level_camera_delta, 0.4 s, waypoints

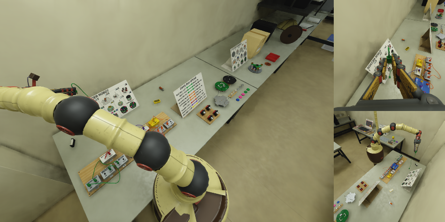R -552 524 545, 29 59 75, 93 -1 -35, 15. Base. Camera 1074, 1 79 61, 100 -1 0

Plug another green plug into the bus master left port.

R500500500500500500486 B500500500
